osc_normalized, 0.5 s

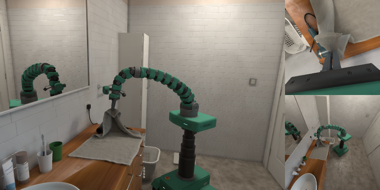R 730 -183 387, 17 -5 -98, 76 64 10, 4. Camera 1345 1153 799, -55 -81 -20, -83 55 3

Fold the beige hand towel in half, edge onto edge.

[-0.065, -0.159, -0.064, 0.016, -0.005, -0.188, 1.00]
